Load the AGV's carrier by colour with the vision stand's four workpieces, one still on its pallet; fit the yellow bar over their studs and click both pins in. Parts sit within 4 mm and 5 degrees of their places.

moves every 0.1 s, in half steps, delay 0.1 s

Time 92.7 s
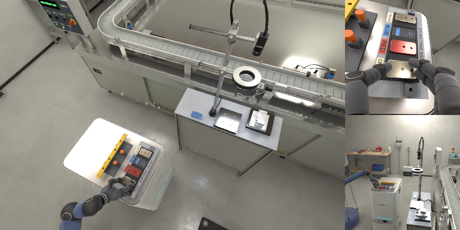C559 R408776298535577554591487459044t500464675i515522675m485540678e355769159

R498502499
R498502499
hold
R498496499
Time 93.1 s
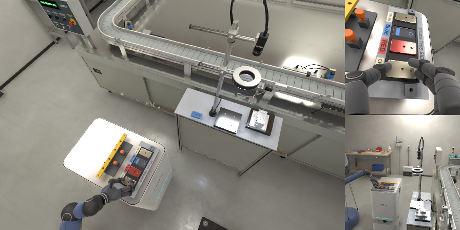C559 R408777298535577554591487460044t500464675i515522675m485540678e355769159

hold
hold
hold
hold
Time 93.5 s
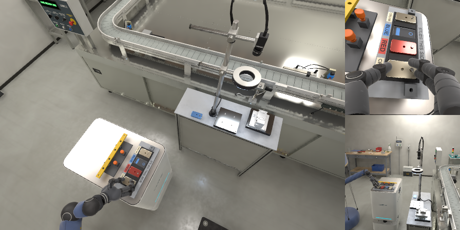C559 R408777298535577554591487460044t500464675i515522675m485540678e355769159

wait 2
R497498497t500505499i500505501m500489498
Rt500498500i500514502m500497499
Rt500492501i500520503m500503500
Rt500491501i500516502m500504500
R498498499t500491501m500505500
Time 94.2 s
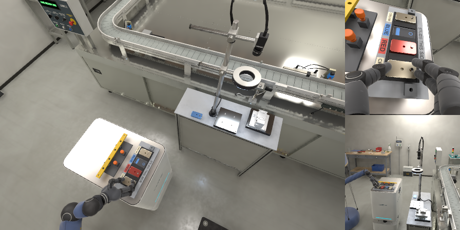C559 R408777297535577554591487460052t500462675i515534677m485540678e355769159

Rt500494501m500503500
Rt500496501m500501500
Rt500499500i500501500
Rt500502500
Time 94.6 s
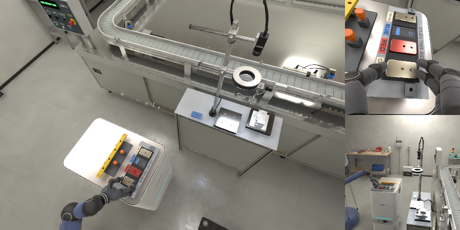C559 R408777298535577554591487460067t500453677i515543678m485544678e355769159

hold
Rt500501500
Rt500504499i500497500m500497500
R498494499t500505499i500496500m500496500
R500476502507502494500t500501500i500499500m500499500
R502456510514500490500t500494500i500507500m500506500
R510446524518498487500t500488500i500512500m500511500
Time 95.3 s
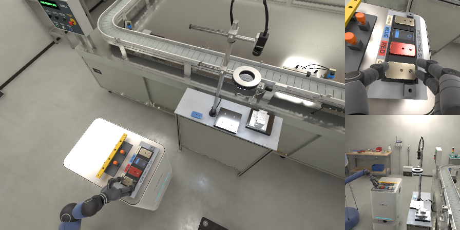C559 R409774298537574556590486459062t500457676i515541678m485542678e355769158

R519448543521496487500t500490500i500511500m500511500
R528464565522492490500
R538478581521490493500m500503500
R539486585519488493500
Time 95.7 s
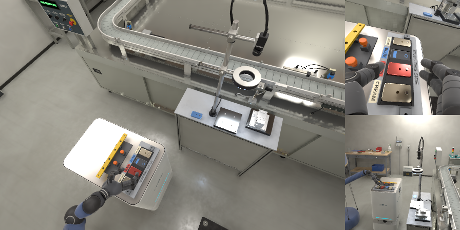C559 R414765310540562567590485460084t500446676i515553678m485553678e361770155

R539486585519486493500
R541488585519486493500
R540488581519488495500
R533490568518488498500
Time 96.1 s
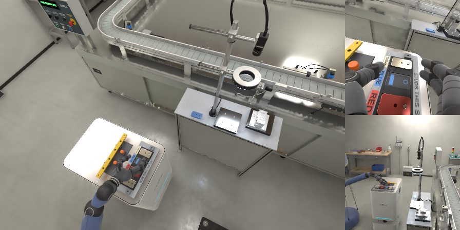C559 R424763330537552577593486466085t500445676i515553678m485553678e369769161

R525492552514490497500e528496522
R513494528508494498500
hold
R500496498
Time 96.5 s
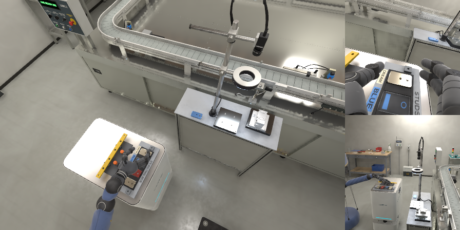C559 R428762340533546582594487470085t500445676i515553678m485553678e374769167

hold
hold
hold
B501498500
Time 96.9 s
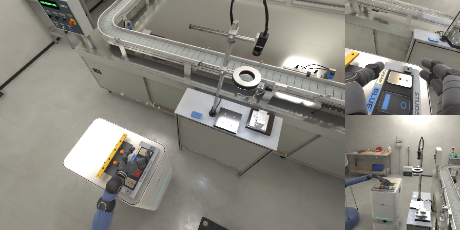C559 R428762340533546583594487470085t500445676i515553678m485553678e374769166

B506492500
B514484500
B521475500
B527468500
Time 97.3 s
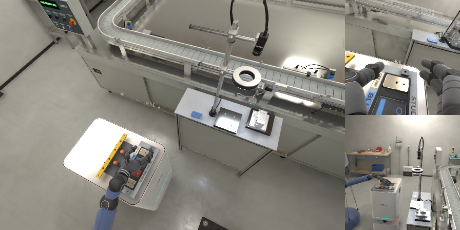C559 R433761343533545583594487470085t500445676i515553678m485553678e378769169

B533462500
B537456501
B539452501
B540451500
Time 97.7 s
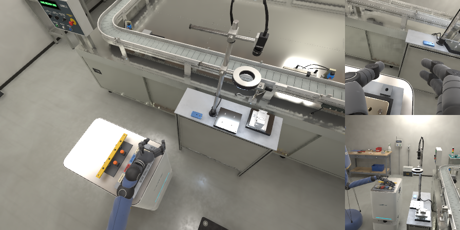C559 R454762357532546583595487470085t500445676i515553678m485553678e397769181

B540452500
B538454500
B535458500
B531463500
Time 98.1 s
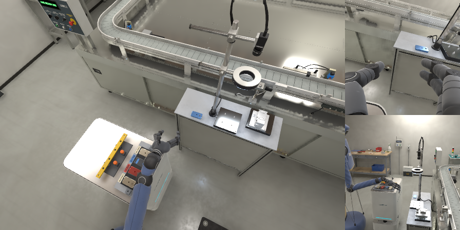C559 R476762371532546583595487470085t500445676i515553678m485553678e419769195

B525471500
B518479501
B510488500
hold
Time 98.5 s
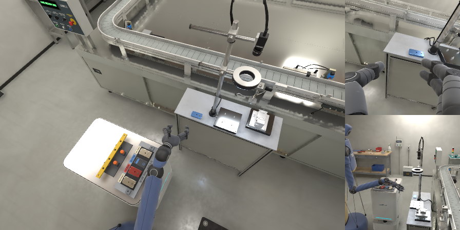C559 R489762380532546583595487470085t500445676i515553678m485553678e434769205

hold
hold
hold
hold
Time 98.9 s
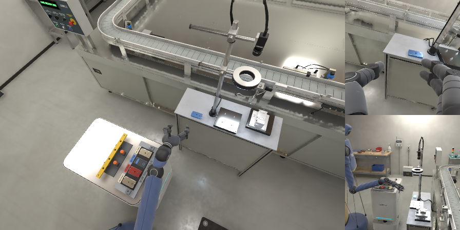C559 R489761379533545583595487470085t500445676i515553678m485553678e435769205

hold
hold
hold
R519500518
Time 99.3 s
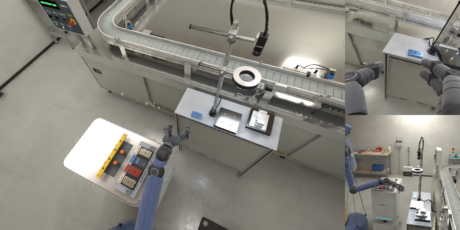C559 R489762380532546583595487470085t500445676i515553678m485553678e435769206

R545506542
R564510559
R571514565
R572514569e548478571
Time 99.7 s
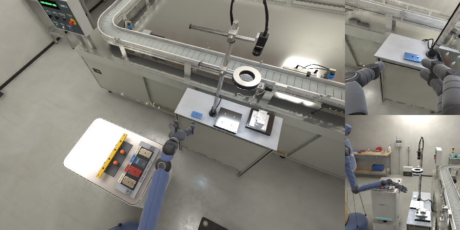C559 R500765390533546583594487470085t500445676i515553678m485553678e440767214

R570512567e548476571
R564518567e542474570
R551524564e536474565
R537526557e528474557
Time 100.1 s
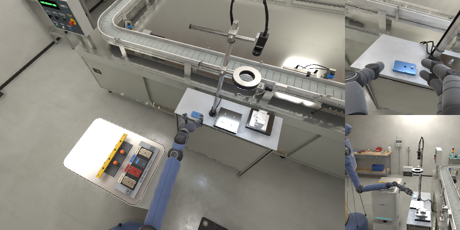C559 R515770406532546583595487470085t500445676i515553678m485553678e449762229

R523526546e520478547
R511514526e511486530
R499502506500502500500e505496511
Re503498503
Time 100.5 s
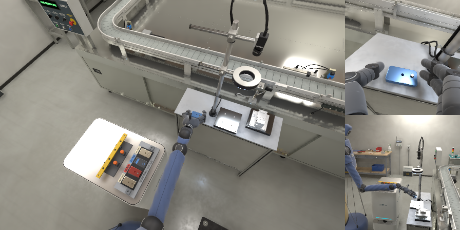C559 R520775415532546583595488470085t500445676i515553678m485553678e453758239

hold
hold
hold
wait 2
R498494500
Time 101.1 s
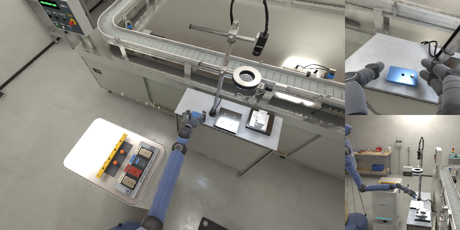C559 R520775415533546583594488469085t500445676i515553678m485553678e453758239

hold
R498496499
hold
R499498496
R500502498
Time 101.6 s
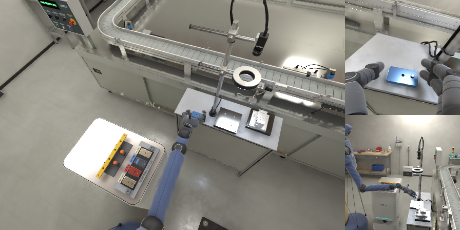C559 R520775415533546583594488469085t500445676i515553678m485553678e453758239

R500506498
R498506499502502500500
R497508497
R499506496
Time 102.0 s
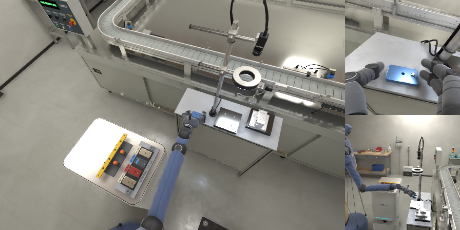C559 R520777415534545583594488468085t500445676i515553678m485553678e453758239

R500506498
R498506499
R498506499
R498506499
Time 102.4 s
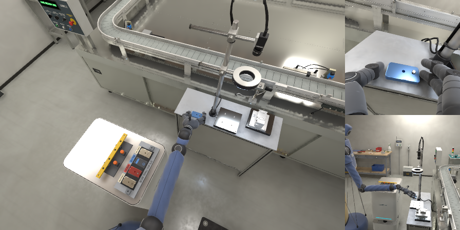C559 R520779415534545583594488468085t500445676i515553678m485553678e453758238

R498496499
hold
hold
hold
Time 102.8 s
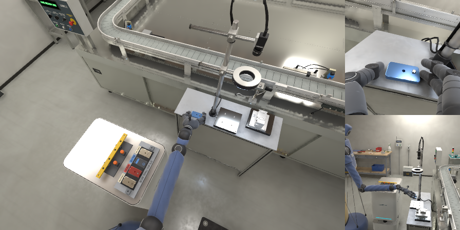C559 R520780415534545583594488468085t500445676i515553678m485553678e453758239

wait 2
Rt500503500i500497500m500497500
Rt500511500i500489500m500489500
Rt500512500i500488500m500488500
Rt500511500i500489500m500502500
Rt500505500i500499500m500496500
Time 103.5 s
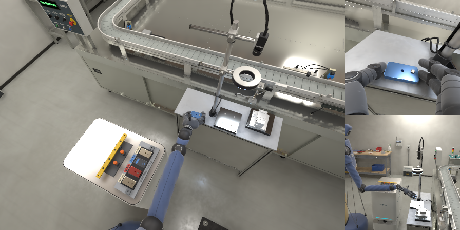C559 R520780415534545583594488468073t500451677i515545678m485549678e453758238

Rt500511498i500496499m500487499
Rt500516496i500492498m500478497
hold
Rt500519496i500490498m500475496
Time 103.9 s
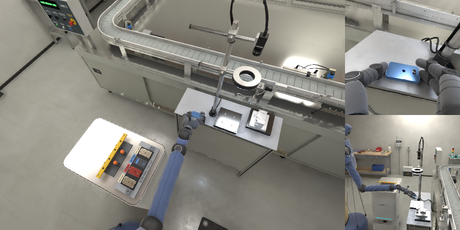C559 R520780415534545583594488468066t500456676i515538677m485551678e453758238

Ri500493499m500474496
Rm500473496
hold
hold
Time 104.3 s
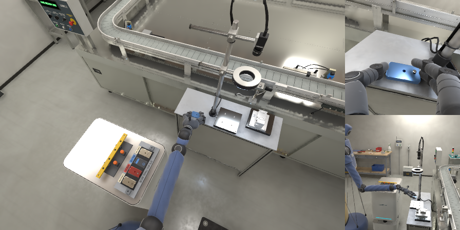C559 R520780415534545583594488468061t500456676i515528675m485552678e453758238

hold
R499494496
hold
R498494499
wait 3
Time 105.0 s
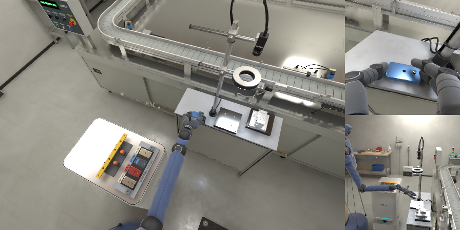C559 R520779414534545583594488468061t500456676i515528675m485552678e453758238

Re524496496
Re541496490
Re543494492
R496494499e539494492
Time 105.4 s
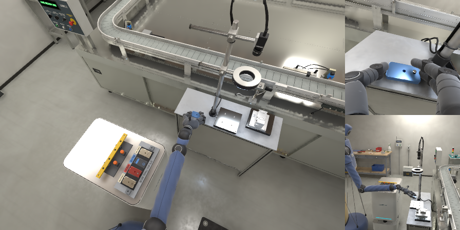C559 R520779414534545583594488468061t500456676i515528675m485552678e457758237

R495474497e530494497
R495450495e515496503
R482436484e501502496
R462436470e489508482
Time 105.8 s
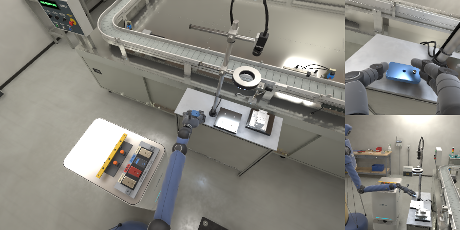C559 R520773414534545583594488468061t500456676i515528675m485552678e462757235

R441458451e476518463
R425482436500502500500e468526444
R415500430e464528435
R413502431e462524435
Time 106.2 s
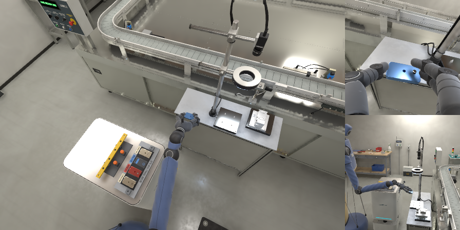C559 R506766402534545582594488468061t500456676i515528675m485552678e458762226

R413502431e461522433
R415502428e462520435
R415502428500502498500e460516438
R413502429e458514438
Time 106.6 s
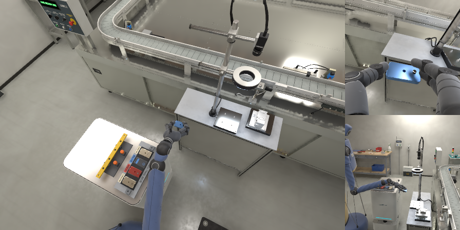C559 R488766386535545582594488467061t500456676i515528675m485552678e449767210

R413502429500502500500e457510441
R413502429e453510441
R415502430e449506442
R415502428500502498500e445504441
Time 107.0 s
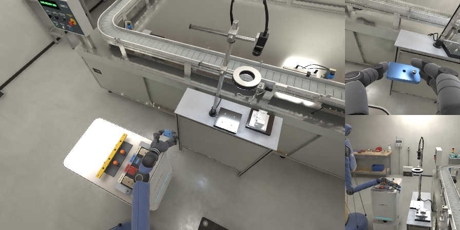C559 R470766370535545582593488466061t500456676i515528675m485552678e440769195

R413502429e441502444
R413504429500502500500e437500443
R415502428e432496442
R415502428500502500500e453494443
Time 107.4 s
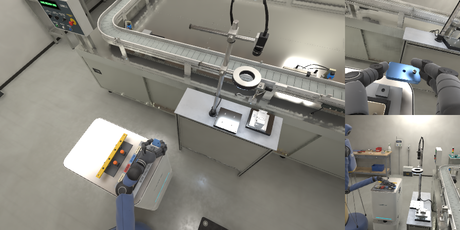C559 R451767354536545582593488466061t500456676i515528675m485552678e427770181

R413504431e490494451
R417506432500502498500e508494457
R425516436e511496460
R433528444e512496464
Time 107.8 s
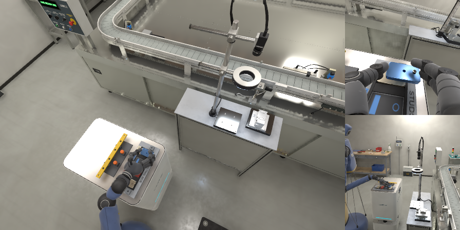C559 R433768338537545581593487465061t500456676i515528675m485552678e423769169

R444532456e509494469
R457532465e518496479
R472522478e521498493
R489508490498500500500e512500499
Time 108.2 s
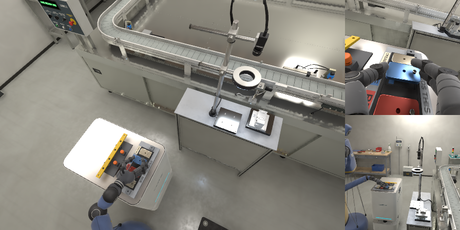C559 R423775329538545581593487464061t500456676i515528675m485552678e426768162

hold
hold
hold
hold
R498498499
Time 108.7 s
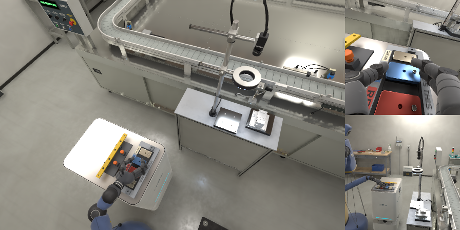C559 R422775329537546581593487464061t500456676i515528675m485552678e427768162

R498500499
hold
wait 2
R500500500
R502502500500502500500
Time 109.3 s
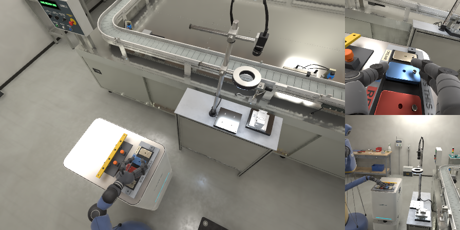C559 R422776329537546581593487464061t500456676i515528675m485552678e427768162

R500504500
R498506500
R498506499
R500506498
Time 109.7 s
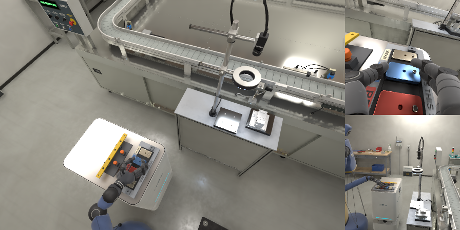C559 R423777329538546580592487464061t500456676i515528675m485552678e427768162

R498506499
R498506499
R498496499t500518497m500475496
hold
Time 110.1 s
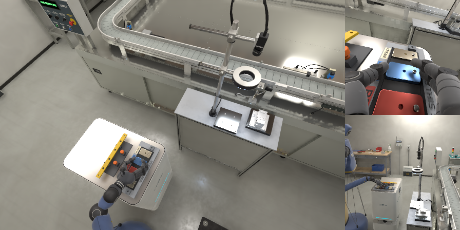C559 R423779329538546580592487464060t500457676i515528675m485552678e428768162

Rm500473496
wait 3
R498498499t500514498m500478497
Rt500505499m500492499
Rt500499500i500501500m500501500
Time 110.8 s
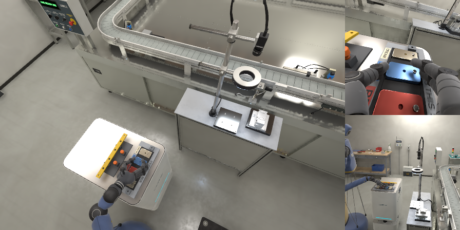C559 R423778329538546580592487464061t500457676i515528675m485552678e427768162

Rt500498500i500502500m500502500
Rt500497500i500504500m500503500
Rt500496500i500505500m500504500
Rt500490500i500518502m500509500
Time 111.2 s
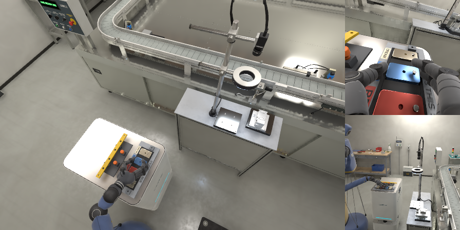C559 R423778329538546580592487464065t500455676i515530676m485554678e428768162

Rt500490500i500519502m500507500
Ri500516502m500503500
Rt500499500m500497500
Ri500504500m500495500
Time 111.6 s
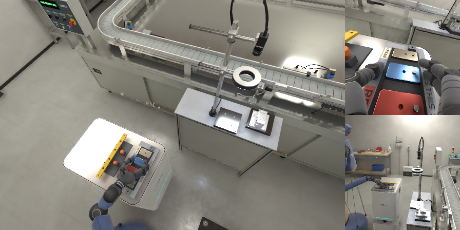C559 R423778329538546580592487464088t500444676i515549678m485562678e428768162

Rm500493500
Rt500501500i500501500m500494500
hold
Rm500497500
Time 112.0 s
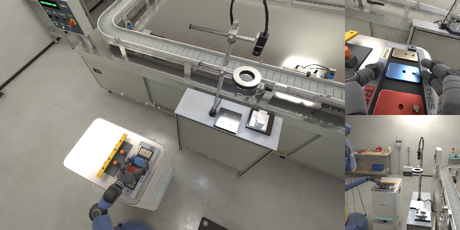C559 R423778329538546580592487464086t500445676i515552678m485555678e428768162

R498494499t500504500i500497500m500497500
R496470499500496500500t500512500i500488500m500489500
R494442499498490499500t500512500i500488500m500488500
R487438505491472496500t500512500i500488500m500488500
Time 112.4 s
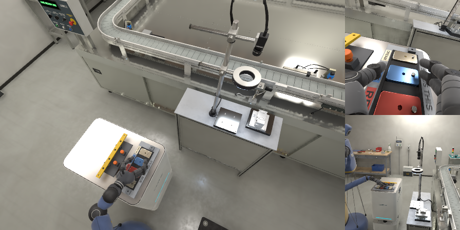C559 R423774329536546581593487466071t500453676i515546678m485548678e427768162

R479448513486454495500t500512500i500488500m500488500
R481462513486450493500t500510500i500490500m500488500e608496505
R482476511486452493500t500504499i500496499m500496499e607490501
R478482512488454493500t500503500i500497500m500497500e630482510
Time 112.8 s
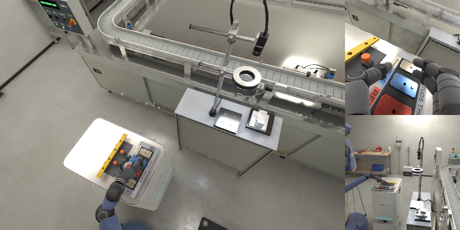C559 R418765332512553584598481498044t500466676i515533678m485534678e441768164

R482488509490462494500t500504499i500496499m500496499e634478517
R484490504493470496500t500499500i500500501m500500501e620476518
R486490503495472495500t500502500i500498500m500498500e624472529
R485490506495470495500t500509498i500493498m500493498e635464545
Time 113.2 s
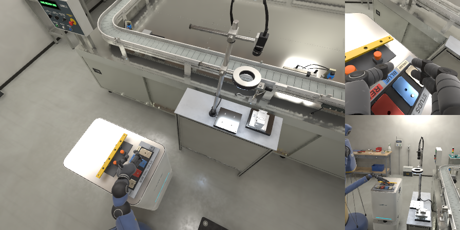C559 R415762334494559581594476524041t500468676i515531678m485532678e464765168

R485494506493470496500t500502500i500498499m500497499e629458557
R484494504493470496500t500497501i500502501m500501501e622452571
R484496504492470494500e615448583
R484498504492470494500m500502501e608444595
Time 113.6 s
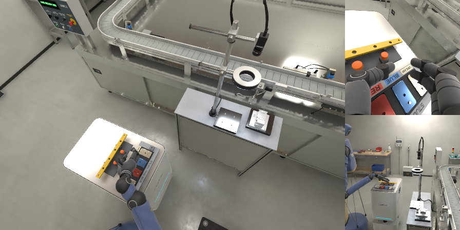C559 R412761336481562576586473544037t500470676i515529678m485530678e489757180

R485496506490466494500i500501500e599440603
R483496506489458490500e580438618
R480494509488454486500e563442625
R478494510487450482500e548442628
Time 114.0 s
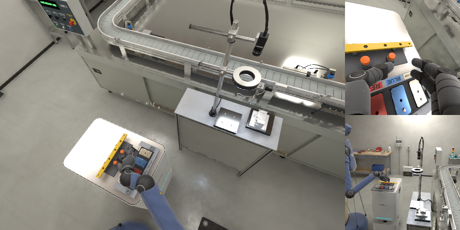C559 R408760337468568566569469566040t500468676i515530678m485531678e507746201

R473494509487446481500
R473494509487442479500
R471494509488440478500
R467494508490440476500
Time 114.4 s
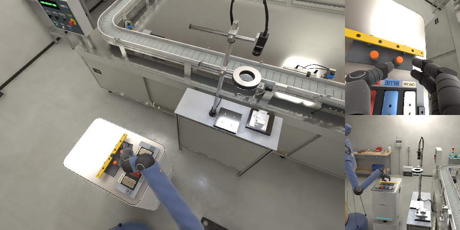C559 R402759339456577546532466588040t500468676i515530678m485531678e513735227

R464496505492442475500
R466496504492444475500e486438621
R468498504494452477500e503418613
R472498503495456479500e510406607
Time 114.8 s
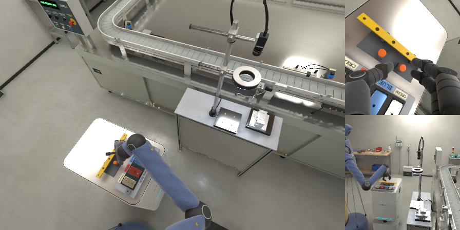C559 R395759340456586524486467593040t500468676i515530678m485531678e510724253

R474500502495458481500e503408598
R472502503497458480500e492410595
R470502503499460480500e481408593
R468504504499460478500e472406595
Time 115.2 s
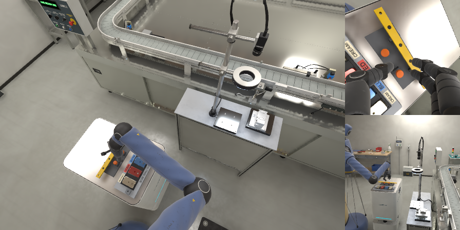C559 R389760340464593510453472584040t500468676i515530678m485531678e510705275

R468506504498460476500e459406594
R466508504500460475500e444406592
R465512507500460473500e430406591
R462516505501460471500e411406592
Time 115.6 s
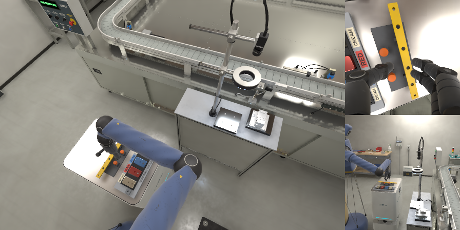C559 R382763341480598502425483564040t500468676i515530678m485531678e500684295

R464514505501464471500e408414580
R468512506502472475500e411426565
R482508502501486485500e447456536
R494500499501496494500e480488511
